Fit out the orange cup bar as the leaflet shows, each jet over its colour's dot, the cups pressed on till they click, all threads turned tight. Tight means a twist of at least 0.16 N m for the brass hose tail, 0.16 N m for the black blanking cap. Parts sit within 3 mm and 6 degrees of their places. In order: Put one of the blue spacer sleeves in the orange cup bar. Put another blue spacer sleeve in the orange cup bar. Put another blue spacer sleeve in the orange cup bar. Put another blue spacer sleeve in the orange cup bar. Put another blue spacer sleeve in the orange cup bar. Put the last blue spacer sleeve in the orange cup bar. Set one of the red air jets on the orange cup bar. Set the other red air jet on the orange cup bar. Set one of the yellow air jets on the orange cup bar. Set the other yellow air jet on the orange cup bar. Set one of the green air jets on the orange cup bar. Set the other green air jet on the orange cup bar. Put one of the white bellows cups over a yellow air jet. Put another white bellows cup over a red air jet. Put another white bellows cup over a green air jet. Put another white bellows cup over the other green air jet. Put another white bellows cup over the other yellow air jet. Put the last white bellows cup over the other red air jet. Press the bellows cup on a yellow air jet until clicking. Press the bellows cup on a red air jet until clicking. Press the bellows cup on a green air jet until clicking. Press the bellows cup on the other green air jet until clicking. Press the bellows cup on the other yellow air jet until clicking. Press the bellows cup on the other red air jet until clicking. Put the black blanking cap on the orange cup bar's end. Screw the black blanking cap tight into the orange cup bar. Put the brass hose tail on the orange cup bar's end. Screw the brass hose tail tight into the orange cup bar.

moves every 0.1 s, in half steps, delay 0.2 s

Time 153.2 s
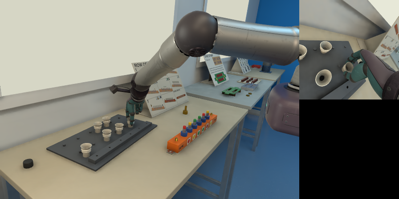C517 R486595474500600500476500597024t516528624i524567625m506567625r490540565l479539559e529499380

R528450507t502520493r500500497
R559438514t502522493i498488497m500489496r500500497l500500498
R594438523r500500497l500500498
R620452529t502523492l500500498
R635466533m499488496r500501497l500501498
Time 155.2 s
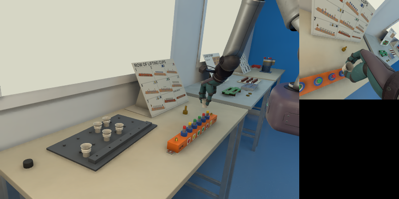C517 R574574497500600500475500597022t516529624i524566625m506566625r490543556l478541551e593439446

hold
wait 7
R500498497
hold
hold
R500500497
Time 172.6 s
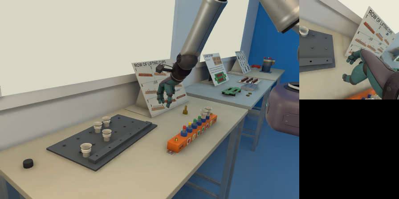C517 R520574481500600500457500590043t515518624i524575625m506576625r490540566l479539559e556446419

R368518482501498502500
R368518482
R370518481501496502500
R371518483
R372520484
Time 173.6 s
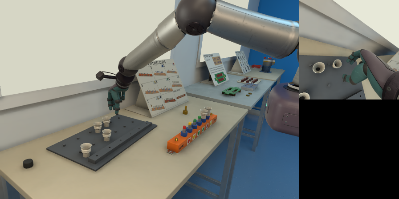C517 R465583474500600499454501589043t515518624i524575625m506576625r490540566l479539559e529489390

hold
hold
hold
hold
hold
hold
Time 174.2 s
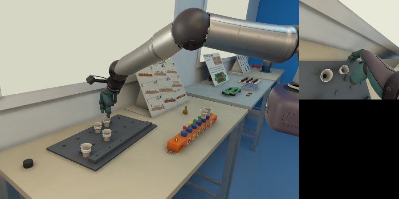C517 R458586473500600500453500588043t515518624i524575625m506576625r490540566l479539559e528496391

hold
hold
R504498502
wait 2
R506512501
R506526501
R506542501
R503546500
R503536500
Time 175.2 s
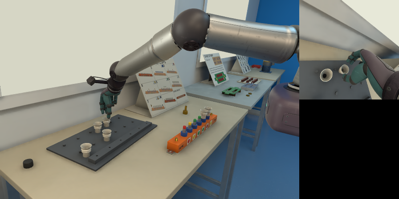C517 R459589473500600500453500588043t515518624i524575625m506576625r490540566l479539559e528498391

R503522500t500505500i500495500m500496500
hold
R503502500500498500500i500495500m500496500
Rt500504500i500495500m500496500
Ri500495500m500496500
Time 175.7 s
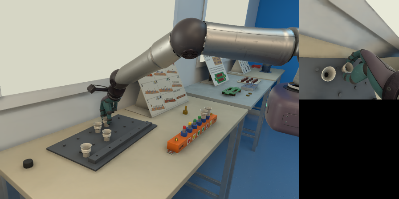C517 R459595473500600500453500588036t515521624i524571625m506573625r490540566l479539559e528502392

Rt500503500i500495500m500496500
Rt500504500i500495500m500496500
Rt500499500i499500500m500496500
Ri500501500m500496500
Rt500505499i500496499m500499499
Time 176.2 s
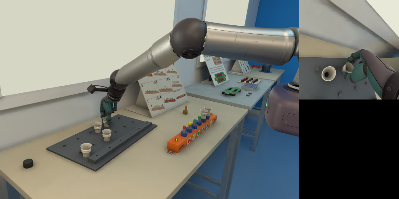C517 R459595473500600500452500588027t515524624i524566626m506567625r490540566l479539559e528501393

Rt501514497i499492498m500497498r500501498l500500498
R506488501t501514497r500500497l501500497
R508472501t501515496i499492498m500495498
R528452502t502516496i499491498m500493498r500500497l501501497e502456489
R558438502t502518495i499490497r500500497e509422481
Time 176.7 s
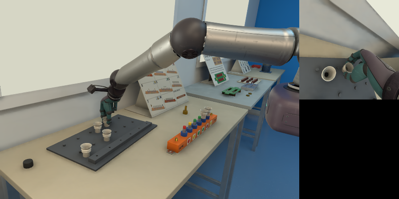C517 R459595473500600500452500588024t515526624i524565625m506566625r490541564l479539558e528501393

R592438504i498489497m500492498l500500498e517394485
R620450504r499500497l500500498
R635466505t503517496m499492497l500500498
R642476505
R644480504r500501498l500501498
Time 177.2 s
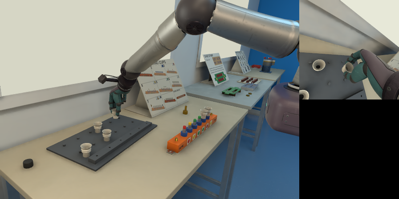C517 R471584474499600500452499588023t514527624i524564626m507565625r490540560l479540554e530484390

R646482503
R644482504
R644480504m500493497r500501499l500501499
R642478505t503519494
R641478504r500501499
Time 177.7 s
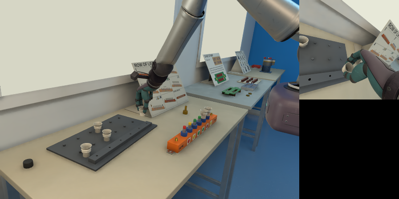C517 R501580475499600500453499588023t515526624i524564626m506565625r490541557l478541552e543457407

R641480504r500501499
R641480504t503518495i498488496
R641482504
R642482505
R640488505
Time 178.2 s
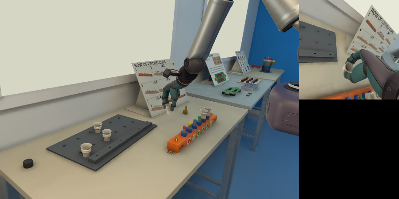C517 R530576476500600501452499588023t515527624i524564626m506565625r490542556l478542551e565442428

R632496505
R607510501t502520494m500492497r499501500
R570522501
R536524498i498488496
R514518499t503521494
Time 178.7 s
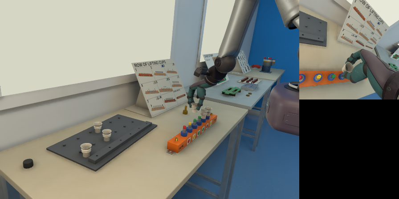C517 R558574477500600500452499588023t515527624i524564626m506565625r490543556l478542551e585437440

hold
hold
hold
hold
R502498499
hold
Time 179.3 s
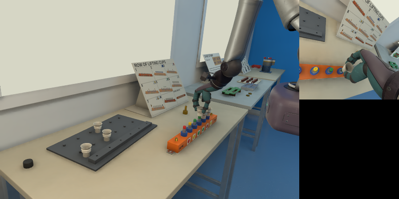C517 R562577477500600500452500588023t515527624i524564626m506565625r489543556l478542551e587439444

hold
hold
hold
R500500497
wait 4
R500502500
R500506500
R500508500
R502512499
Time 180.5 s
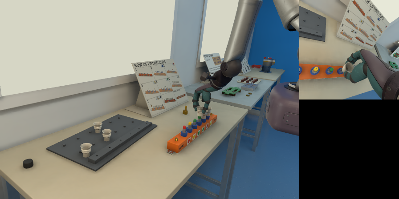C517 R562578477500600500452500588023t515527624i524564626m506565625r489543556l478542551e587439444

R502512499
R502514499
R502514499
R502514496
R502514499
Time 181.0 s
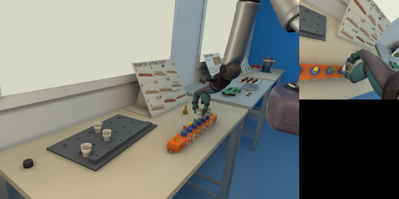C517 R562580477500600500452500588023t515527624i524564626m506565625r489543556l478542551e586441446

R502512499
R502514499i498487496
R502514499
hold
hold
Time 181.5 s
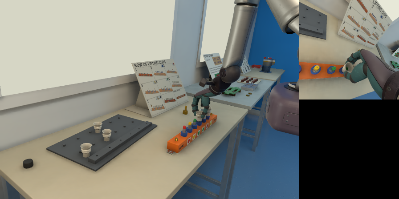C517 R562584477500600500452500588023t515527624i524564626m506565625r489543556l478542551e584444448

Rt504522493i498486495
Rt504524492i497485495m500490496
hold
Rt504523493i497486495m500491497
Rt502511497i499493498m500496498
R502500499500498500500t500499500i501500500m500501500
